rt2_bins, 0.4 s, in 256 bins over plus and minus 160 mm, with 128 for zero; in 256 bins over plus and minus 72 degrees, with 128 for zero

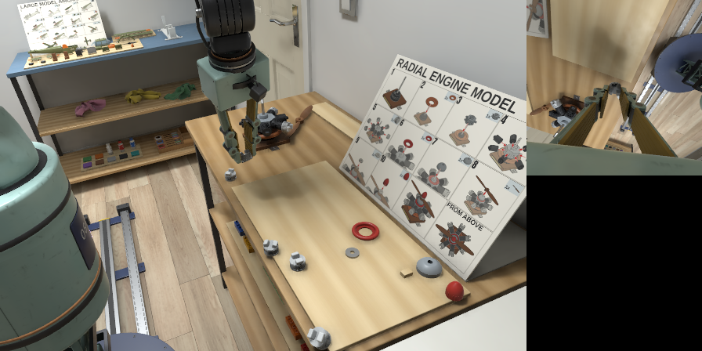R 515 57 904, 6 27 -96, -98 -17 -11, 28. Camera 292 -753 1353, 26 80 -53, 93 -36 -9

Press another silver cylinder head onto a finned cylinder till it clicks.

0 136 164 132 109 125 139 217
